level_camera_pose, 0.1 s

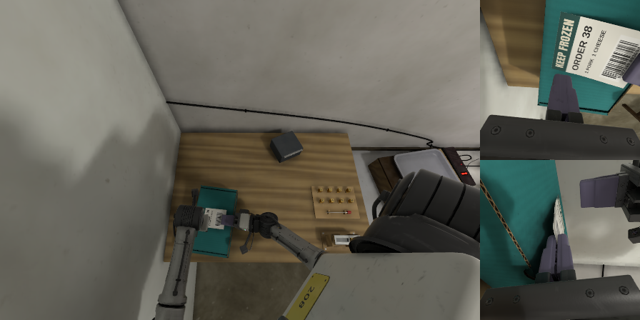R -60 866 124, -97 20 14, -20 -98 2, 0. L -160 833 103, -4 100 0, 99 4 -14, 0. Base. Head -49 66. Camera 979, 0 91 41, 100 0 0
R485716281403520514480402502000 L460708276496600500599504486000 B500500500 E500500

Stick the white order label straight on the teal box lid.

R485717281403521514479402502000 L461713283496600501599504486000
